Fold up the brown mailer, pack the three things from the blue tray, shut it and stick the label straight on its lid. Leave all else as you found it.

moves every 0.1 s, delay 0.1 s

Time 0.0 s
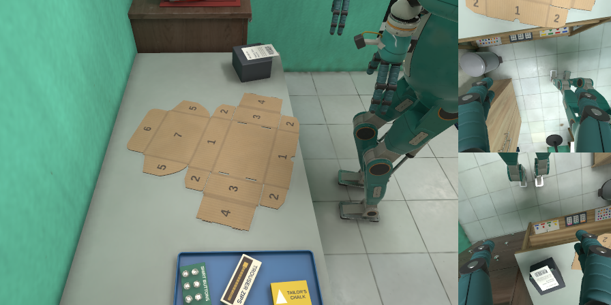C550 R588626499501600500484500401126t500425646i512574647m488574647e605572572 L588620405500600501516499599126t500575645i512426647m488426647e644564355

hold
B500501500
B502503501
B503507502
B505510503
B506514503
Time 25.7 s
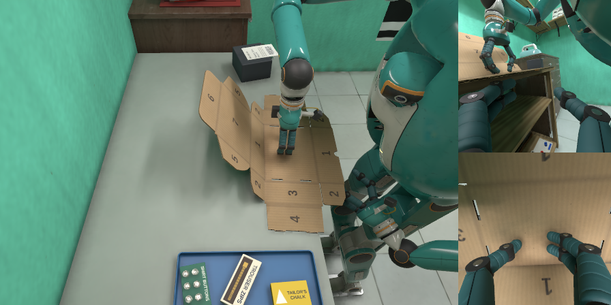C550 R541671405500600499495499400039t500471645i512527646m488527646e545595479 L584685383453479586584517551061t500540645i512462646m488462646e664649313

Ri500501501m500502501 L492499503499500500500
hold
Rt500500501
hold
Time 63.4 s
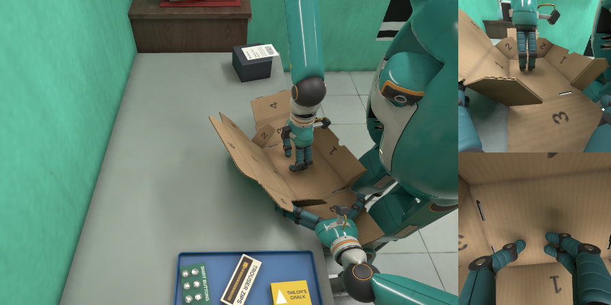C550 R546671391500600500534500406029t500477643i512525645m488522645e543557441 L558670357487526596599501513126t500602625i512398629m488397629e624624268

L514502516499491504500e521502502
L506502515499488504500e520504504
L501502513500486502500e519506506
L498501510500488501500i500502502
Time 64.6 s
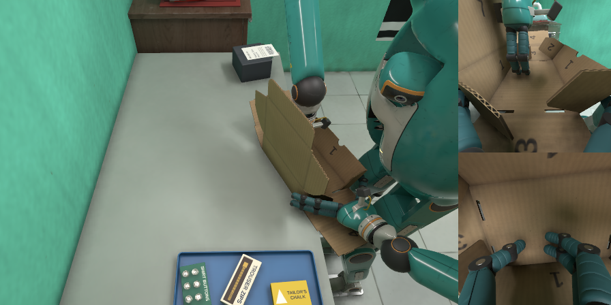C550 R546671391500600499534499406029t500477643i512524645m488522645e543557441 L563671366460526588592508539126t500602625i512399629m488398629e639627271

L497496494501500497500t500488510i500501500m500512507
L496496492501499497500t500488509i500501500m500511507
L496496492501499497500t500499500i500502501m500499499
L496496492501499497500t500496502i500504503m500502501
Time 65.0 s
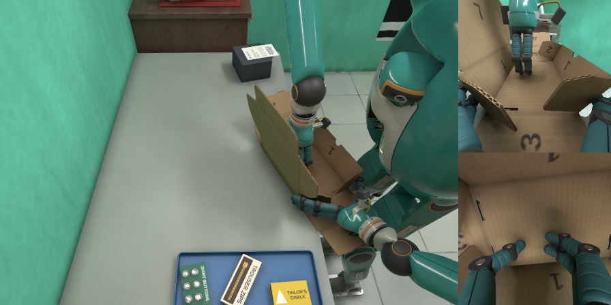C550 R546671391500600499534499406029t500477643i512524645m488522645e543557441 L563670364461526588592503540126t500590636i512402631m488411637e638625270

L497496494501500497500t500492504i500507506m500505503
L498498497t500488506i500509506m500509504
Lt500486507i500511507m500511505
Li500510506m500509504
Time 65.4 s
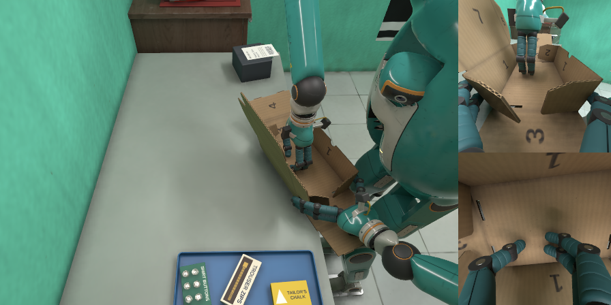C550 R546671391500600499534499406029t500477643i512524645m488522645e543557441 L562668362462526588592500540126t500586637i512406635m488415639e638623268

Li500507504
Lt500489506i500507503m500510505
Lm500510505
Lm500510505
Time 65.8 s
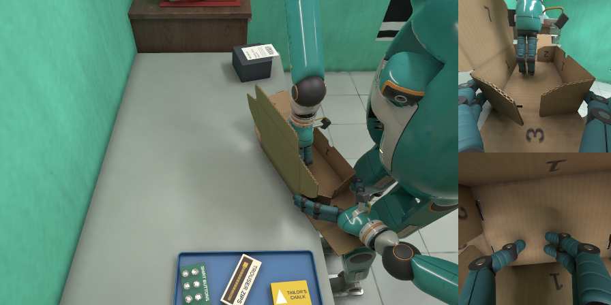C550 R546671391500600499534499406029t500477643i512524645m488522645e543557441 L562668362462526589592500540126t500582640i512413639m488419641e638623268

Lt500489505i500504502m500511505
Lm500512505
Lt500488505i500504501m500513505
Li500503501m500513505
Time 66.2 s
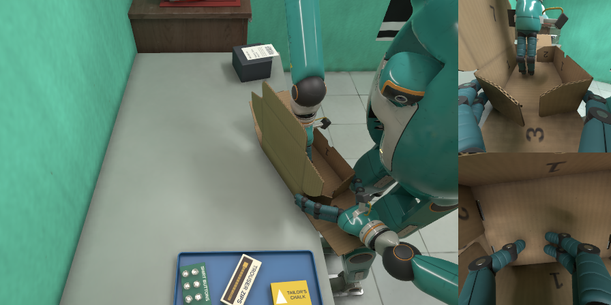C550 R546671391500600499534500406029t500477644i512524645m488522645e543557441 L562668361462526589592500540126t500581641i512416640m488421642e638623268

Lm500513505
Lm500514505
Re498508501
R501508502e494519512
